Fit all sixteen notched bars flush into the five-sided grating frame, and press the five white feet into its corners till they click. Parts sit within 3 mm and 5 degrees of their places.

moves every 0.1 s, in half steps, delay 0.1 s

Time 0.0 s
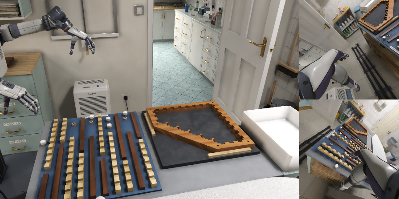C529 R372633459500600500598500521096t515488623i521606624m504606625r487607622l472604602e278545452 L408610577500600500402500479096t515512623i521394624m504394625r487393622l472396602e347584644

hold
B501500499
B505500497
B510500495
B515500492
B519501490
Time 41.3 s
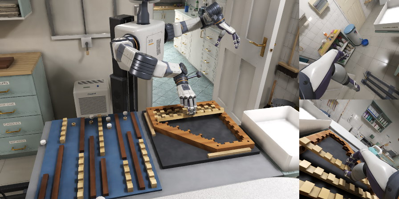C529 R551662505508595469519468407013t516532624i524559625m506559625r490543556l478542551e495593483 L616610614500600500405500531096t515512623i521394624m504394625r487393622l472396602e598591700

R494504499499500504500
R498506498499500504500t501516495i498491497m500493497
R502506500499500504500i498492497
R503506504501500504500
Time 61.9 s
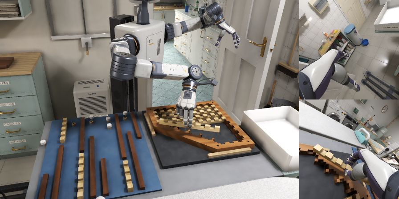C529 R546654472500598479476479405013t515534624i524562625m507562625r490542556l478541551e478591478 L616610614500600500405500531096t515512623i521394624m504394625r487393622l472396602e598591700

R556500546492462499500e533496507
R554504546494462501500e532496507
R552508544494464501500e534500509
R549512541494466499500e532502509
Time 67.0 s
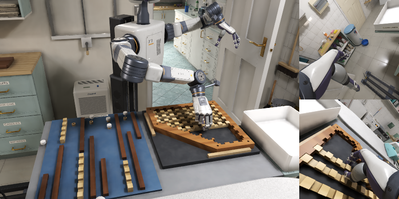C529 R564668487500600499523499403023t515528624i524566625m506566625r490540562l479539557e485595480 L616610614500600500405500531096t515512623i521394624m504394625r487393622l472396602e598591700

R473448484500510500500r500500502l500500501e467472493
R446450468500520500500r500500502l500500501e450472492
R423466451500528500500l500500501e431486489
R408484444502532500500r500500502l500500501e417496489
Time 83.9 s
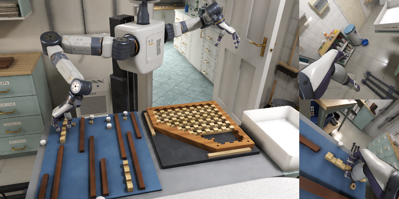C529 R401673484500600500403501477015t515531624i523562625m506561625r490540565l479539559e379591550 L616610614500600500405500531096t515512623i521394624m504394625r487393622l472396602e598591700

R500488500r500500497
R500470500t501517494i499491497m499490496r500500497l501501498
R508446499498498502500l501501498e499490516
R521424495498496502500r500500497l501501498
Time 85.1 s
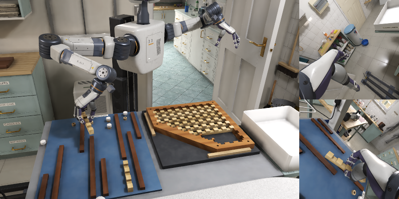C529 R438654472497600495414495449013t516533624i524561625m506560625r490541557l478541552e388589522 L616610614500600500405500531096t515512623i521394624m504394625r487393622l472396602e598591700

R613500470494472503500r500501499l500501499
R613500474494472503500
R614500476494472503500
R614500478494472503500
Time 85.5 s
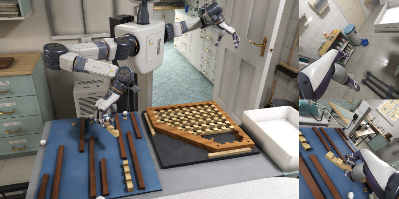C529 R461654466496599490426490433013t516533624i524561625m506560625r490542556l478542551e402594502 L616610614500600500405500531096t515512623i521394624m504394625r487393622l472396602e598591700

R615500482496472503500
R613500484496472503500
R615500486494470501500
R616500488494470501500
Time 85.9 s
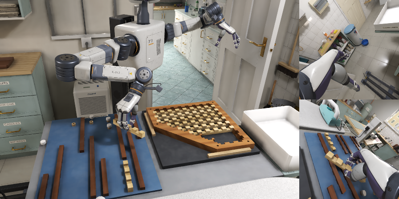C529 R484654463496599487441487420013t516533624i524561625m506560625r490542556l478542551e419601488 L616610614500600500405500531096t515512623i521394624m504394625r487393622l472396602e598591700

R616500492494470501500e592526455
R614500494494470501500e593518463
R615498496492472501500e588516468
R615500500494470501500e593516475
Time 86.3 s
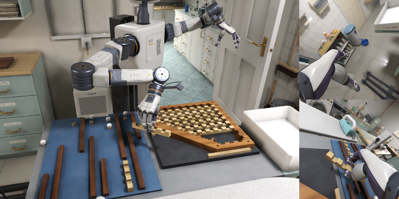C529 R508654461498598482459483410013t516533624i524561625m506560625r490542556l478542551e438606480 L616610614500600500405500531096t515512623i521394624m504394625r487393622l472396602e598591700

R616500504494470501500
R614500506494470499500
R615500508494470499500
R613498510494470499500
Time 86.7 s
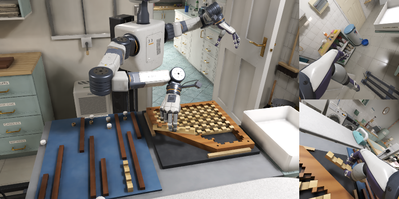C529 R532654462502598478479479404013t516533624i524561625m506560625r490542556l478542551e456609477 L616610614500600500405500531096t515512623i521394624m504394625r487393622l472396602e598590700

R614498514494470499500e583506499
R614500516494470499500e583502503
R612500519494472499500e580498506
R613500521494470499500
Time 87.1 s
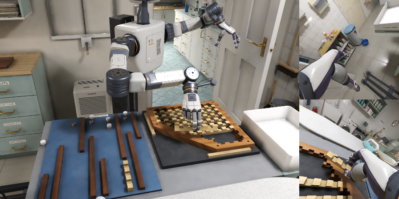C529 R553654465506597475497476403013t516533624i524561625m506560625r490542556l478542551e469610477 L616610614500600500405500531096t515512623i521394624m504394625r487393622l472396602e598591700

R609506523494470499500
R603514522494472499500
R580524518494480499500
R550530510496488499500
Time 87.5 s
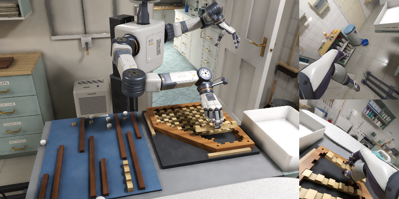C529 R575656469511596473516472405013t516533624i524561625m506560625r490542556l478542551e484611480 L616610614500600500405500531096t515512623i521394624m504394625r487393622l472396602e598591700

R521528505500494498500
R506516501
hold
hold
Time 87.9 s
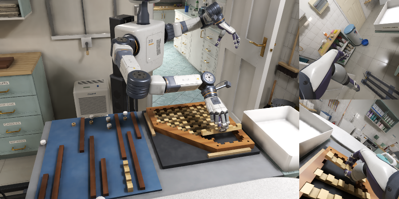C529 R579660470512595473519471406013t516533624i524561625m506560625r490542556l478542551e489614482 L616610614500600500405500531096t515512623i521394624m504394625r487393622l472396602e598591700

R498500500
R498502500498498500500
R498504500496494503500
R500506500495492505500
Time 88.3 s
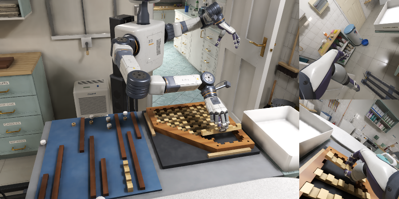C529 R579661470512595472521470407013t516533624i524561625m506560625r490542556l478542551e489614482 L616610614500600500405500531096t515512623i521394624m504394625r487393622l472396602e598591700

R500508500494494503500
R500510502
R500510502500498500500
R500510500
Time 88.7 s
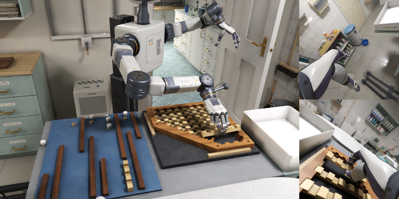C529 R579663470512595470524468408013t516533624i524561625m506560625r490542556l478542551e488615482 L616610614500600500405500531096t515512623i521394624m504394625r487393622l472396602e598591700

R498506498500500502500
R496504499499500504500
R498504500499500506500
R500506500497500509500
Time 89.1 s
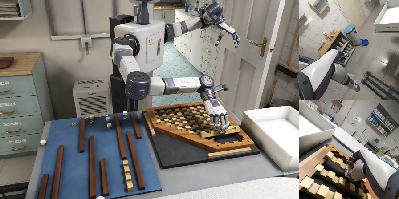C529 R579664470509595470525468409013t516533624i524561625m506560625r490542556l478542551e489615482 L616610614500600500405500531096t515512623i521394624m504394625r487393622l472396602e598591700

R502506502499500508500
R501504504
R499502506502500502500
R499502506506500501500
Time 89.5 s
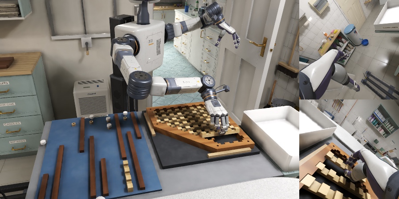C529 R579665471506595470527469409013t516533624i524561625m506560625r490542556l478542551e490615482 L616610614500600500405500531096t515512623i521394624m504394625r487393622l472396602e598591700

R500500502519500503500
R501502496532500507500
R503504491536500508500t500516495r500501499
R503506491532500507500
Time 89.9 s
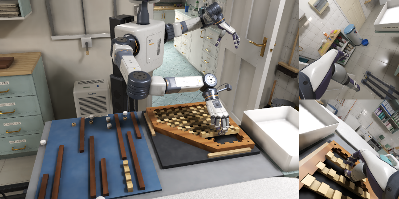C529 R579665470502599486527487405013t516533623i524562625m506561625r490542556l478542551e489614482 L616610614500600500405500531096t515512623i521394624m504394625r487393622l472396602e598591700

R501508494521500505500
R500510498512500502500
R500512498
R500512500
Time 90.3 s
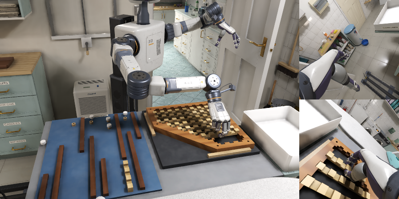C529 R579667470500600497527498404013t515533624i524561625m506560625r490543555l478542551e489615482 L616610614500600500405500531096t515512623i521394624m504394625r487393622l472396602e598591700

R500512500
R498510500
hold
hold
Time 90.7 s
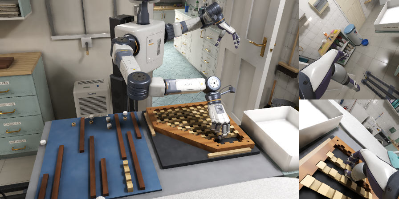C529 R579669470500600497527497404014t516533624i524562625m507561625r490543555l478542551e489616482 L616610614500600500405500531096t515512623i521394624m504394625r487393622l472396602e598591700

hold
Rt500510497i499495499m500494498
Rt500502500i500499500m500499500
Rt500498500i500502500m500502500
Rt500496500i500504500m500504500
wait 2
Ri500500499m500502500r500499502l500500502
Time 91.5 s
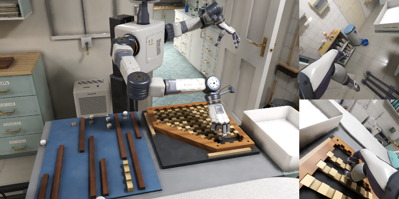C529 R578669470500600497527497404020t516529624i524565625m507564626r490543555l478542551e489616482 L616610614500600500405500531096t515512623i521394624m504394625r487393622l472396602e598591700

R502500500t500499500i500499500
hold
Rr500500502l500499501
R500490500
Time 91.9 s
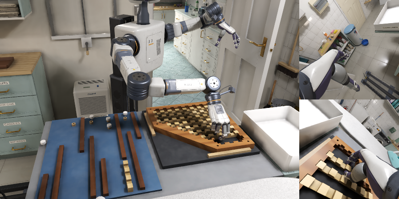C529 R579669470500600497527497404022t515529624i524565625m507566626r490542558l478542553e489616482 L616610614500600500405500531096t515512623i521394624m504394625r487393622l472396602e598591700

R500472500
R491454495500496500500i500501500r500500502l501499502
R467446485502486502500t500499500r500498503l501498503
R441450471502476502500r500498504l500500503e421472476
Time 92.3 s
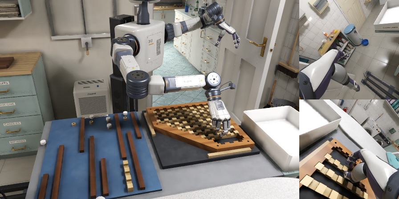C529 R578663469500600497529497404022t515528624i524565625m507566626r490542560l478541554e488614482 L616610614500600500405500531096t515512623i521394624m504394625r487393622l472396602e598591700

R422468458500466500500r500498503l500500503e393476477
R412486453500462500500r500500502l500500502e380482483
R407498452502460500500r500500502e373486492
R410500454502460500500r500500502l500500501e379486501
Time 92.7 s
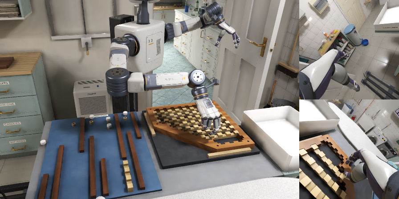C529 R562657461500600498551498414023t515528624i524566625m507566626r490540564l478540558e469609477 L616610614500600500405500531096t515512623i521394624m504394625r487393622l472396602e598591700

R410500454502460500500r500500502
R410500456500460500500l501500501
R409500452500460500500l501499501
R409500452500460500500
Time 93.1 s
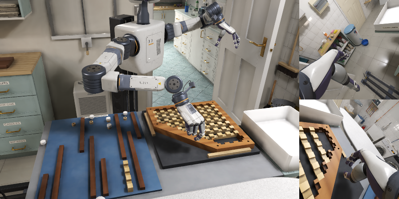C529 R544657452500600498573498432023t515528624i524566625m507566626r490540566l479540559e445607478 L616610614500600499405500531096t515512623i521394624m504394625r487393622l472396602e598591700

R409500452502460500500
R410500454502460502500
R410500454500460502500
R410500454500460500500
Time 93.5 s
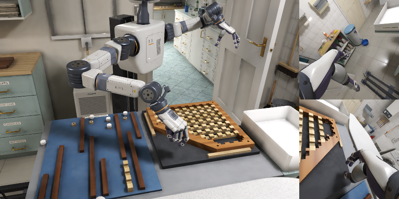C529 R525657442500600499589499454023t515528624i524566625m507566626r490540566l479539559e429604484 L616610614500600499405500531096t515512623i521394624m504394625r487393622l472396602e598591700

R409500452500458500500
R411502451500458500500
R412502453500458502500
R412502455500460502500
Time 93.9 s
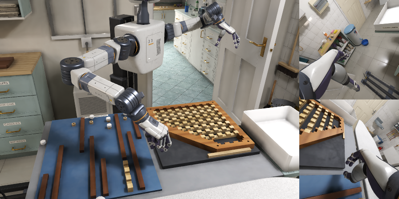C529 R505657431500600499599499485023t515528624i524566625m507566626r490540566l479539559e421602487 L616610614500600500405500531096t515512623i521394624m504394625r487393622l472396602e598591700

R410502454500460502500
R412506453502460500500
R416518457502462502500
R432530464500468502500
